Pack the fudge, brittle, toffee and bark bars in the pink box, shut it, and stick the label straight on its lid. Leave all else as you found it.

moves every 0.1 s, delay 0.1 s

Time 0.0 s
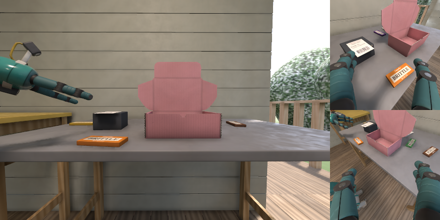C502 R583474297439552559570500572126t500425646i512574647m488574647e633506223 L437492331561535571575501434126t500575645i512426647m488426647e368507234 E516502

hold
R500498500e501496497 L500498500
R500493500e504487491 L500493500e502499502
R500486499e505478487 L500486500e503496504
R500481499e504472487 L500481500501500500500e503490504
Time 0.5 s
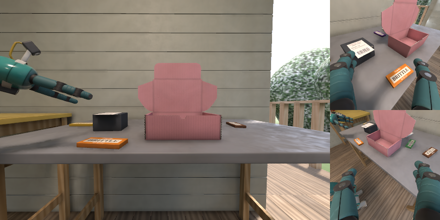C502 R583474296439553559570500572126t500425646i512574647m488574647e634503220 L437491331561535571575501434126t500575645i512426647m488426647e369509235 E516502

R500475500501500500500e504468489 L500475500e501485504
R500471500e504464491 L500471499e500481507
R500472499e503466492 L500472499e500480506
R500476499e501471493 L500476500e501481503
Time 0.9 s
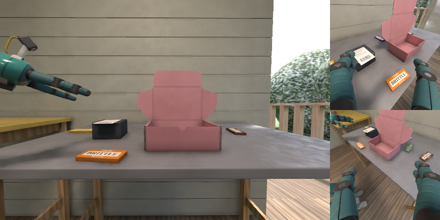C502 R582472295439552560570499572126t500425646i512574647m488574647e635498215 L437489329561534571575501434126t500575645i512426647m488426647e369511236 E516502

R499477499501500500500e500473493 L499477500e501481502
R500477500e500472493 L499476500501500500500e501481501
R500477500e499473493 L500477500e501481501
R500477499e499472493 L500477500e501480501
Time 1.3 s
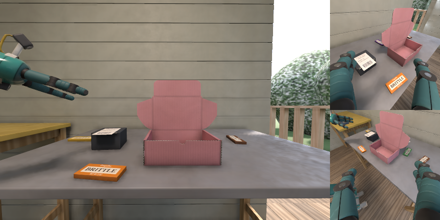C502 R582472293439552560569498572126t500425646i512574647m488574647e635497210 L436489328562534571575502434126t500575645i512426647m488426647e369514236 E516502

R500478499e498473492 L500478500e501480500
R500478500e498472492 L500478499500500500500e500479499
R500478500e498472492 L499478499e500479499
R500480500e497473491 L500480500e500480500
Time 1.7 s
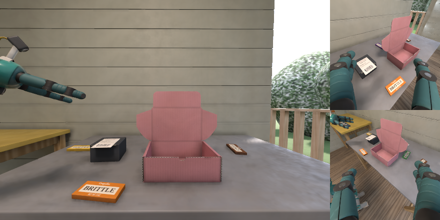C502 R581474292439552560569498572126t500425646i512574647m488574647e634498207 L436491327562533571575502434126t500575645i512426647m488426647e369518234 E516502

R500483500e496475491 L500483501e500480499
R501490501e495479490 L500489501499500500500e500482497
R501497502499501500500e496486493 L500497501498500500500e500488497
R501503503498501500500e498494497 L500503501498499501500
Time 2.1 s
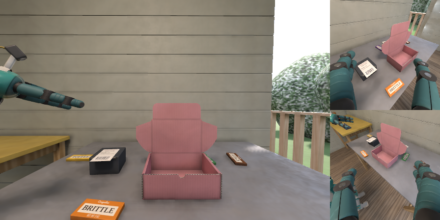C502 R581481291439552560570499572126t500425646i512574647m488574647e631500201 L436499326562534571575501434126t500575645i512426647m488426647e369522233 E516502

Re500499500 L500503501
R500499500500500500500 L500499500500500500500
hold
hold
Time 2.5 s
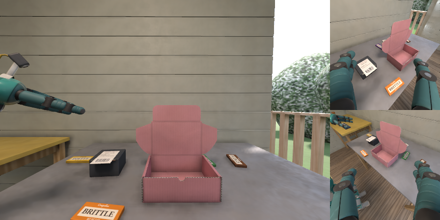C502 R581483292439553559570500572126t500425646i512574647m488574647e631500201 L436500326561535571575501434126t500575645i512426647m488426647e368522232 E516502

E497504
E481523
E459550
E441571
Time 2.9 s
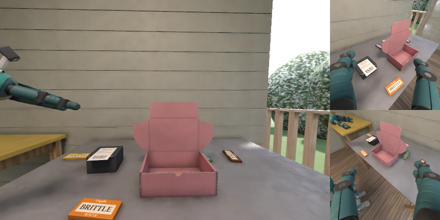C507 R577481297435553555565500576126t500425646i512574647m488574647e633498210 L429498321556535575580501440126t500575645i512426647m488426647e368520223 E512507

E441572
E458551
hold
hold
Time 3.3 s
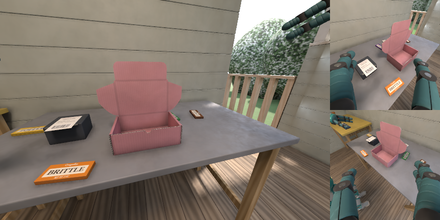C521 R561476311425553541548500588126t500425646i512574647m488574647e634493237 L412493305540535585590501457126t500575645i512426647m488426647e372515197 E501521

hold
hold
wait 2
Rt500503500i500497500m500497500 L507508505496505505500t500497500i500504500m500504500
Rt500512500i500489500m500489500 L515516510492510509500t500488500i500512500m500512500
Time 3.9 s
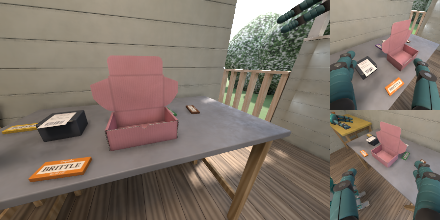C522 R561475312425553540547500588126t500425646i512574647m488574647e634492238 L411493305540536584590501457126t500575645i512426647m488426647e371513198 E500522

Ri500489500m500489500 L517519512490511511500t500488500i500512500m500512500
Rt500510499i500489499m500489499 L517520512490511512500t500490500i500511500m500511500
Rt500507499i500490499m500490499 L517520512490511512500t500493500i500511500m500511500
Rt500506500i500489500m500489500 L517519511490511511500t500494500i500511500m500511500
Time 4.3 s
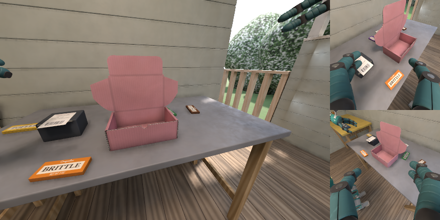C522 R561475312425553540547500588104t500439646i512559647m488559647e634492238 L419502310545555570581508441104t500561646i512441647m488441647e366502210 E500522

Rt500506500i500488500m500488500 L518519511491511511500t500495500i500511500m500511500
Rt500506500i500488500m500488500 L517519512491511511500t500494500i500511500m500511500
Rt500507500i500495500m500495500 L517519512490511511500t500493500i500504500m500504500
Rt500508500i500496500m500496500 L517519512490511511500t500492500i500504500m500504500e508492541
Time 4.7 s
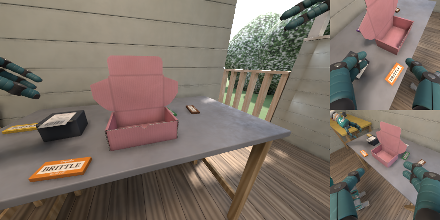C522 R561475312425553540547500588082t500446645i512545646m488545646e634492238 L427511314545572553568511427083t500554646i512454647m488454647e365493225 E500522

Rt500509500 L517520512491511511500t500491500
Rt500503501i500493500m500493500 L518520512491512511500t500497500i500506500m500506500
Rt500499500i500499500m500499500 L518519512490512511500i500501500m500501500
Rt500499500i500499500m500499500 L517518511491510511500t500498500
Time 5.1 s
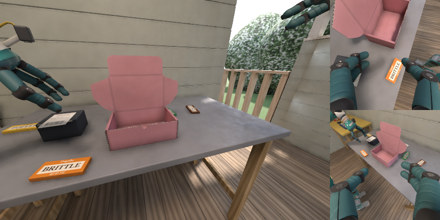C522 R561475311425553540547500588071t500453646i512541647m488541647e634492238 L435521319540585533551509415072t500547646i512458647m488458647e372493244 E500522

Rt500511499i500494500m500494500 L511511507495506507500t500494499i500504499m500504499
Rt500503500i500502500m500502500 Lt500485498i500512498m500512498
Rt500501500 Lt500498500i500501500m500501500
Ri500504500m500504500 Lt500504500i500495500m500495500
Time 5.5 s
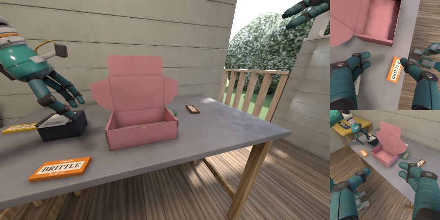C522 R561475311425553540547500588065t500458646i512540647m488540647e634492238 L438525321535590524544507410056t500538645i512464646m488464646e375493250 E500522

L500500500
Li500496500m500496500
hold
R500500501
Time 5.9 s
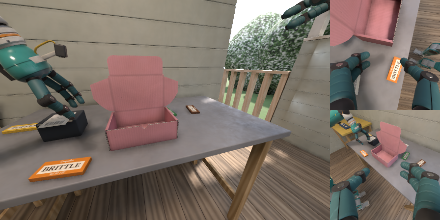C522 R561475311425553540547500588069t500456646i512543647m488543647e634492238 L438525321535590525544507411069t500544645i512458646m488458646e375493250 E500522

R501499503502500500500
R502499506504501499500e502497498
R504498509507502498500e503495496
R505497512509502497500e503496497
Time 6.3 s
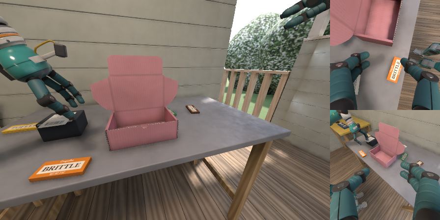C522 R562475314427551544549494587069t500456646i512543647m488543647e634491238 L438525321535590525544507411069t500544645i512458646m488458646e375493250 E500522

R506496515511502496500e502496497
R507496518513503495500e503495496
R509494520516504494500e504493494
R511495521518503492500e504494494
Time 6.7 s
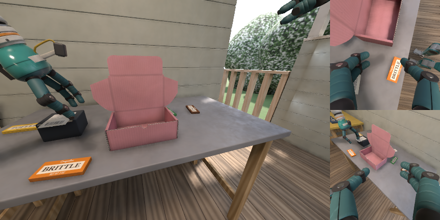C522 R565473322432547557551474582069t500456646i512543647m488543647e635489236 L438525321535590525544507411069t500544645i512458646m488458646e375493250 E500522

R512490522521503490500e504492494
R514489523523504488500e504491493
R515487522525504486500e504491492
R516484521527503484500e504490492
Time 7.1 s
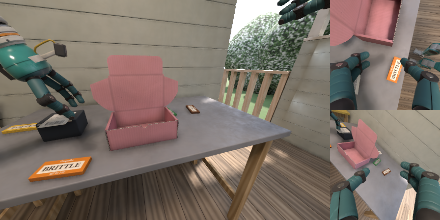C522 R571467332443535574546439564069t500456646i512543647m488543647e637485234 L438525321535590525544507411069t500544645i512458646m488458646e375493250 E500522

R516483520528502481500e504489492
R515480518530502478500e504487492
R514477515531502476500e504486492
R512476512533502473500e504487492
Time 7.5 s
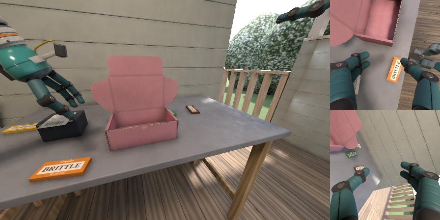C522 R578458341453515587521406528069t500456646i512543647m488543647e639480230 L438525321535590525544507411069t500544645i512458646m488458646e375493249 E500522

R510474508535501470500e503487493
R507472504537501466500e503488492
R505473500538501463500
R501476496539501461500
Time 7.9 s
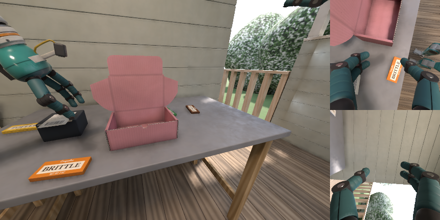C522 R581446343455489589471408474069t500456646i512543647m488543647e640473227 L438525321535590525544507411069t500544645i512458646m488458646e375493250 E500522

R496481492539500459500
R491487487539499458500
R487496483538498457500
R484507481537496456500
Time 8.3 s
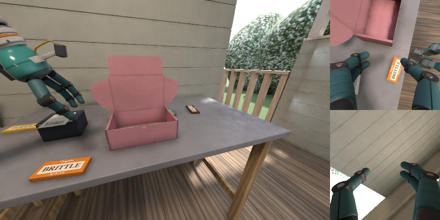C522 R577440337441472575430471434069t500456646i512543647m488543647e641470225 L438525321535590525544507411069t500544645i512458646m488458646e375493250 E500522

R484516481536495456500
R488524483533494458500
R495529488530495460500e500503501
R502532494527497463500e500507502
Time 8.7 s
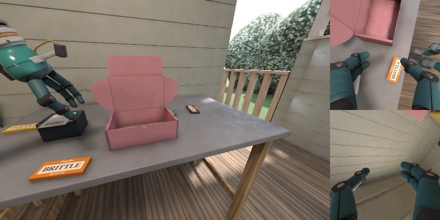C522 R572450329420484558443550435069t500456646i512543647m488543647e641469225 L438525321535590525544507411069t500544645i512458646m488458646e375493250 E500522

R509535501524498466500e499509505
R515535507521499468500e499510505
R519537511519500468500e498512507
R523542514517501469500e498513507
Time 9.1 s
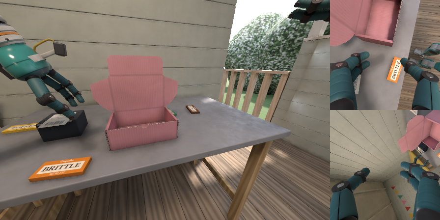C522 R578467332417507555480588458069t500456646i512543647m488543647e640474227 L438525321535590524544507411069t500544645i512458646m488458646e375493250 E500522

R526540514515501469500e498510506
R529545514512500469500e497513508
R531543514510500469500e497512508
R534544513508500470500e497510507
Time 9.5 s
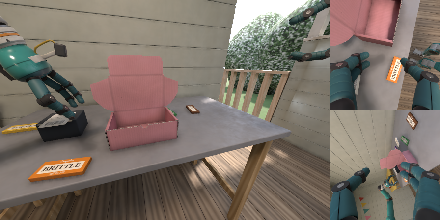C522 R590486338426533559524595477069t500456646i512543647m488543647e639480230 L438525321535590525544507411069t500544645i512458646m488458646e375493250 E500522

R536544511505500471500e497510507
R538543510503499471500e496510507
R538542508502499472500e496509507
R539539505500499473500e497508506
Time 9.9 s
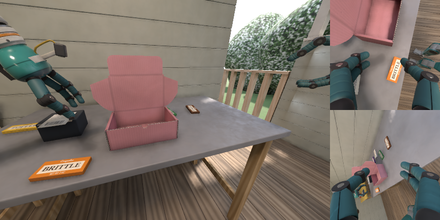C522 R607506343444557561561577484069t500456646i512543647m488543647e637485233 L438525321535590525544507411069t500544645i512458646m488458646e375493249 E500522

R540538502498499474500e497508506
R539536501497499476500e496508507
R538530499496499477500e496506506
R536530497494499479500e496507506
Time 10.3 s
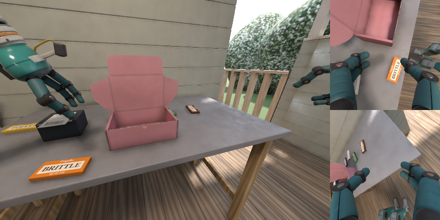C522 R625522343468576557586549483069t500456646i512543647m488543647e636488236 L438525321535590525544508411069t500544645i512458646m488458646e375493249 E500522

R534528495494499480500e497506506
R532523494494499482500e497505505
R530519493494499484500e496506505
R527519493493499486500e496507505
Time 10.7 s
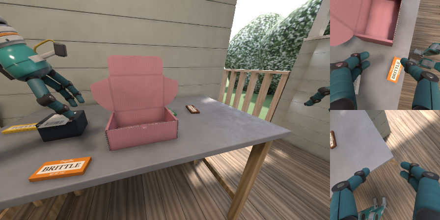C522 R640533340489587549596522481069t500456646i512543647m488543647e634491239 L438525321535590525544507411069t500544645i512458646m488458646e375493250 E500522

R524515493494499487500e497505505
R522513493494499488500e497504504
R519509493495499490500e497503503
R516511493495500492500e498503503
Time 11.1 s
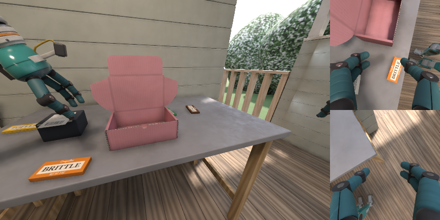C522 R650539337504591540598504482069t500456646i512543647m488543647e633493240 L438525321535590525544507411069t500544645i512458646m488458646e375493250 E500522

R513507495496500493500e499502503
R510505496496500495500e499502503
R507503497497500496500e499501502
R504502498e499501500
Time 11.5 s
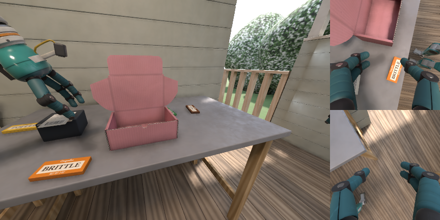C522 R655541335511593535598495482069t500456646i512543647m488543647e632494241 L438525321535590525544507411069t500544645i512458646m488458646e375493250 E500522

hold
R500501499
hold
R500500500
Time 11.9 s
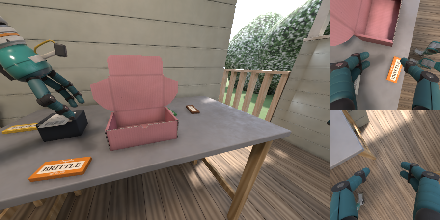C522 R655542335512593535598494482069t500456646i512543647m488543647e632494241 L438525321535590525544507411069t500544645i512458646m488458646e375493250 E500522

hold
B501502501
B504505504
B507510507
B511515510
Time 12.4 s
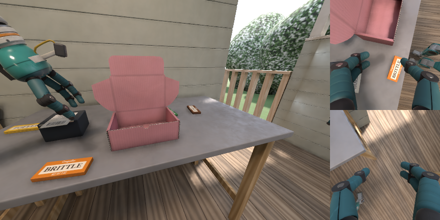C522 R655542335512593535598494482069t500456646i512543647m488543647e632494241 L438525321535590525544508411069t500544645i512458646m488458646e374493250 E500522

B514520513
B517524516
B519527518
B522530521
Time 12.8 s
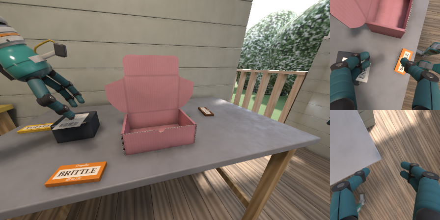C522 R655542335512593535598494482069t500456646i512543647m488543647e632494241 L438525321535590525544507411069t500544645i512458646m488458646e375493250 E500522

B523533522
B525535524
B525537525
B526537525
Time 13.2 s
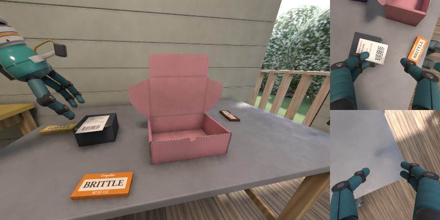C522 R655542335512593535598494482069t500456646i512543647m488543647e632494241 L438525321535590525544507411069t500544645i512458646m488458646e375493249 E500522

B526537525
B525537525
B525536524
B524534522
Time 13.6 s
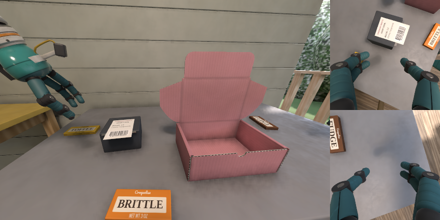C522 R655542335512593535598494482069t500456646i512543647m488543647e632494241 L438525321535590525544507411069t500544645i512458646m488458646e375493250 E500522

B522531521
B519528519
B517524517
B514520514
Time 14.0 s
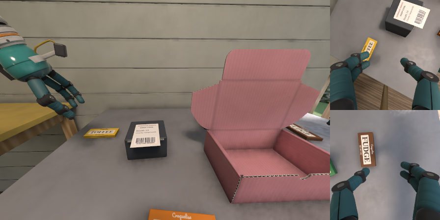C522 R655541334512593535598494482069t500456646i512543647m488543647e632494241 L438525321535590525544507411069t500544645i512458646m488458646e375493249 E500522

B511516511
B508511508
B505507505
hold
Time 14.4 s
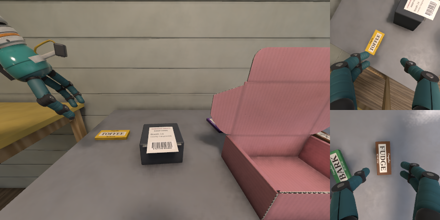C522 R655541334512593535598494482069t500456646i512543647m488543647e632494241 L438525321535590525544507411069t500544645i512458646m488458646e375493249 E500522

hold
hold
hold
hold
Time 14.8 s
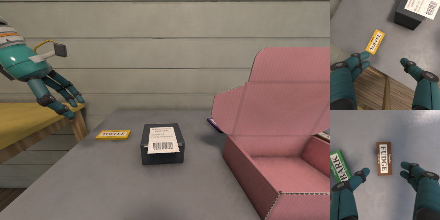C522 R655542335512593535598494482069t500456646i512543647m488543647e632494241 L438525321535590525544507411069t500544645i512458646m488458646e375493250 E500522

R499499503500499500500 L500506510499507501500
R498497505500498500500 L500512519499514503500
R498498507499498500500 L500515523499517503500
R498499507499498500500 L500515524499517503500
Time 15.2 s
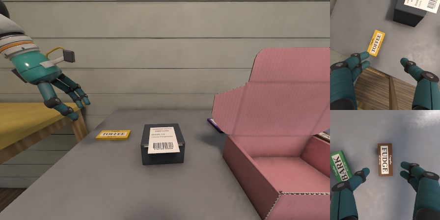C522 R655541336511593535599494484069t500456646i512543647m488543647e631493243 L438529328536592517528507404069t500544645i512458646m488458646e379494256 E500522

R498500506 L502517526498517504500
R499500505500499500500 L504520529499516504500
R500501505 L507522532500512503500
R500502505 L509522530500507502500
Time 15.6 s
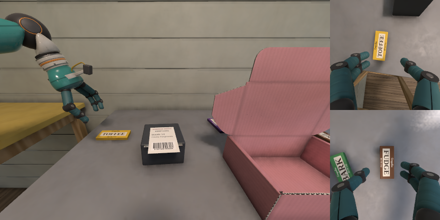C522 R654541339511593535599494486069t500456646i512543647m488543647e630493246 L440538340535594507505506400069t500544645i512458646m488458646e391495268 E500522

R499501503 L507513518
R499500501 L502504506
hold
L499501499500500500500
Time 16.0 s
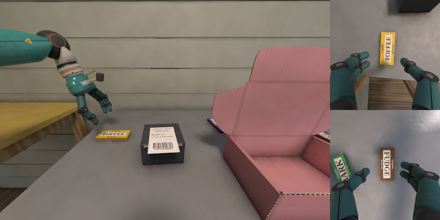C522 R654541340511593535599494486069t500456646i512543647m488543647e629493247 L441541345534594507502506400069t500544645i512458646m488458646e396495272 E500522

L500501500
hold
R501502500 L501501500
R504512500500501500500 L504512499
